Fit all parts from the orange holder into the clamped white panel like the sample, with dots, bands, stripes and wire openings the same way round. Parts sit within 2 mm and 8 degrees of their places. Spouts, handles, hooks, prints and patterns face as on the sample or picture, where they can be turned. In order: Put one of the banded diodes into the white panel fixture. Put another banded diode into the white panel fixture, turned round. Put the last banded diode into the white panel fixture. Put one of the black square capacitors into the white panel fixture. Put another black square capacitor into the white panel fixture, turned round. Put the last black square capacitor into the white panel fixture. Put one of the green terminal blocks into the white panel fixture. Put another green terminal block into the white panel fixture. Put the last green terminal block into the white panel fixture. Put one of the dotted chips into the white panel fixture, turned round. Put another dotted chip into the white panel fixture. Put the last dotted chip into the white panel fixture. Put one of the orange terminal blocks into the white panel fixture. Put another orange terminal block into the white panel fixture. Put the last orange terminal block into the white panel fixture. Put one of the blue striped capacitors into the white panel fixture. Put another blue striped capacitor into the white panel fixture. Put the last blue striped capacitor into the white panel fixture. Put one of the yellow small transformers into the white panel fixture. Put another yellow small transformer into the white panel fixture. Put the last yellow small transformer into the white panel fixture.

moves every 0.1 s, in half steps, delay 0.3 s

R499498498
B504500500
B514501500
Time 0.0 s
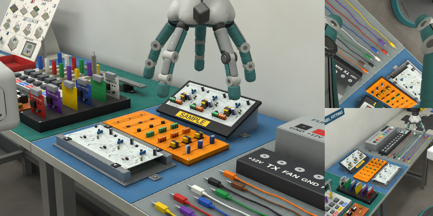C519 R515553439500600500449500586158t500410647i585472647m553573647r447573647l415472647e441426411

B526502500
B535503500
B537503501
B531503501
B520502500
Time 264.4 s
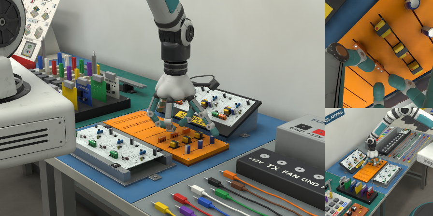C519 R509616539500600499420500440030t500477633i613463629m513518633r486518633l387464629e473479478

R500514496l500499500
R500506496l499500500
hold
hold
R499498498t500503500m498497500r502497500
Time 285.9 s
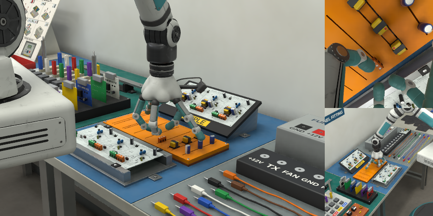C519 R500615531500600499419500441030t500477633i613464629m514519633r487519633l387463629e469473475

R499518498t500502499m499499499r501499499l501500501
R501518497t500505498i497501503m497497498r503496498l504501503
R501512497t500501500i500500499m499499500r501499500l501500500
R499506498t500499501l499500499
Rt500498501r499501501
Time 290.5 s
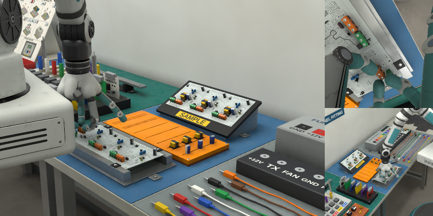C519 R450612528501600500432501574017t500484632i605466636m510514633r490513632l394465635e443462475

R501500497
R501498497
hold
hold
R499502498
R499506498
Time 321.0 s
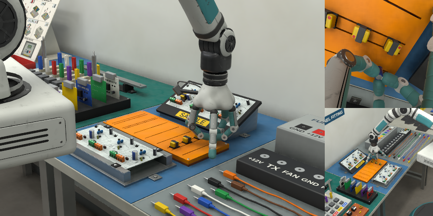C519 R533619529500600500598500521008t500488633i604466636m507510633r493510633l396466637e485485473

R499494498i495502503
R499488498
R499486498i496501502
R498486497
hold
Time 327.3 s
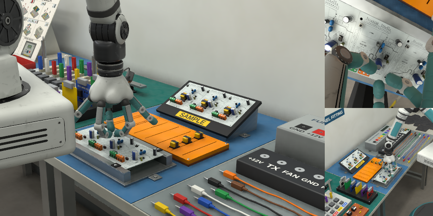C519 R471610514500600500523500403020t500482633i609465632m511514633r489515633l390464632e454458467

R510498501500486500500t500496499m502503499r498503499
R519498505500472500500i502499498m502503500l499500499
R528498509500462500500t500498500
R538498510500452500500
R545498514500442500500i504499496
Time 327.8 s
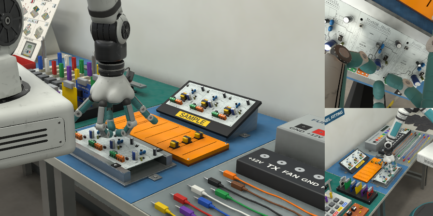C519 R472609514500600500527500404024t500480632i610465632m512516632r488516633l387463629e454458467

R550498515502434499500
R552498519502432499500
R552498519500430500500
R554498518500430500500
R553498516500430500500
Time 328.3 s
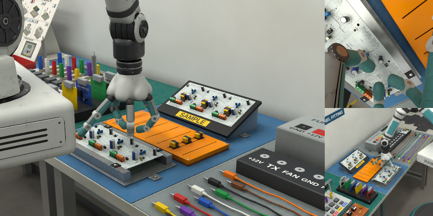C519 R483609518500600500570500428028t500478632i610465632m513517633r487517632l387463629e460461468

R553498516502430499500
R552498519502430499500
R552498519500430500500
R553502516500432500500
R551506517502434499500
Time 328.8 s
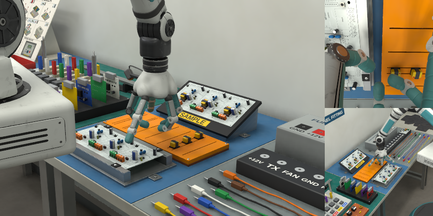C519 R498610523500600500599500487028t500478632i610465632m513517633r487517632l387463629e467466470

R546506515502438499500
R539506512499446498500
R530510508499458498500
R519516505500474500500
R510514501502486499500
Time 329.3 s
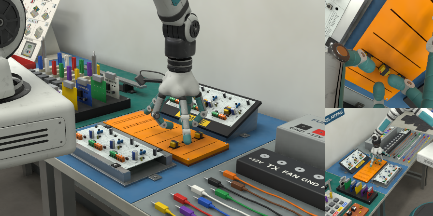C519 R512611529499600500588500548028t500478632i610465632m513518633r487518632l387463629e474472472

R503506498
hold
hold
R499498498
hold
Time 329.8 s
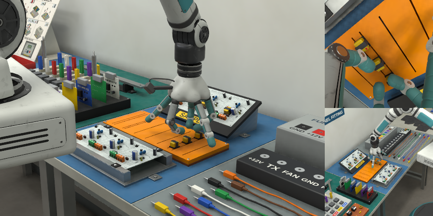C519 R517614530500600500574500567028t500478632i610465632m513518633r487518632l387463629e477477473

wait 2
R499508498i503499497
R499518498t500503498i502499498m498497498r502498498l502500502
R499520498t500501500i503499497m499499500r501499500l501500500
R500516496t500502499m499498499r501498499l501500501
R500508496t500505497i500500499m497496497r503496497l503501502
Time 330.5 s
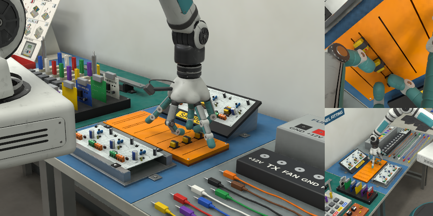C519 R517616530500600500574500567028t500478632i610465632m513517633r487517632l387463629e477477474

Rt500500501i503499497m500500501r500500501l498499498
R499498498t500501500i503499497m499499500r501499500l498499498
Rt500498502m501502502r499502502
Rt500500501m500500501r500500501
Rt500504501m498497501r502497501
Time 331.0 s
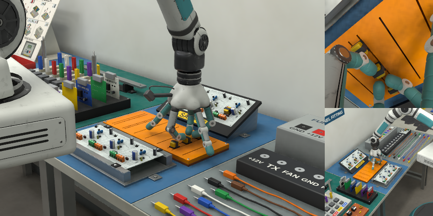C519 R517619530500600500574500567021t500482631i608465633m511515631r489515631l391464632e478480475

hold
Rt500505500m497496500r503496500
Rt500501499m499499499r501499499
Rt500502498i501499499m499498498r501498498l501501501
Ri499500500r501498497l503501502
Ri499500501l503501503
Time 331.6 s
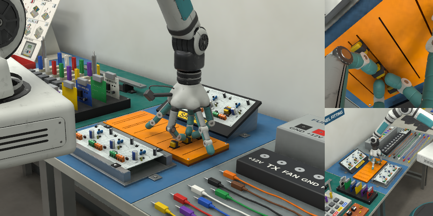C519 R517619530500600500574500567019t500483633i609465633m510514634r490514634l388463630e478480475

Ri498501501l502501502
hold
hold
Ri496501503
R499498498
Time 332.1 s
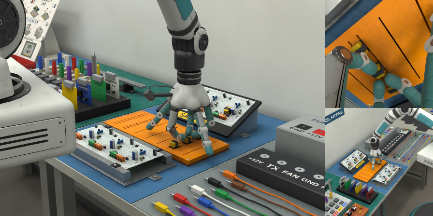C519 R517619530500600500574500567019t500483633i607465635m510514633r490514632l393465635e478480475

R499494498
R499490498
R501486497
R501486497
R499490498
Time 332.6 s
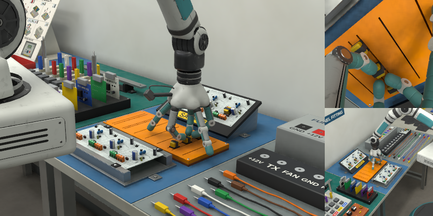C519 R517619530500600500574500567019t500483633i603466637m510514633r490514632l393465634e478479475

hold
hold
hold
Ri501500499r501499499
hold
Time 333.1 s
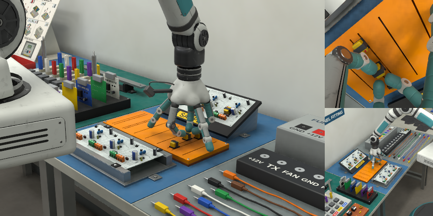C519 R517617530500600500574500567019t500483633i603467637m510514633r490514632l393465634e477478474

hold
hold
hold
Ri501500499
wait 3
R492492498500488500500i508497493l495498495
R482486497500476500500
R471478498500462500500l495498495
R465472499501450502500l495498495
R455468498501438502500
R449464499500430500500l495498495
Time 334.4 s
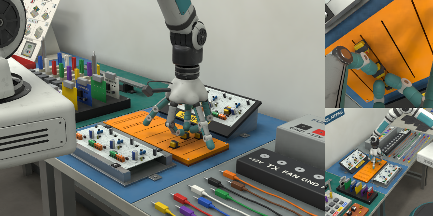C519 R515615530500600500568500573019t500483633i609465632m510514633r490514632l391465633e476477474

R446468499500426500500
R446474499500424500500
R446484499500424500500
R446492499498424501500
R446498499499424503500
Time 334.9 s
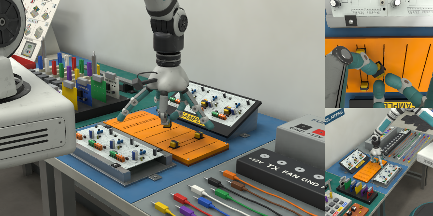C519 R503607531500600500514500599019t500483633i611464630m510514633r490514632l389464631e468469472

R446498499499424503500
R444498500500424500500
R444498500500424500500
R447498500501424502500
R446498499501424502500
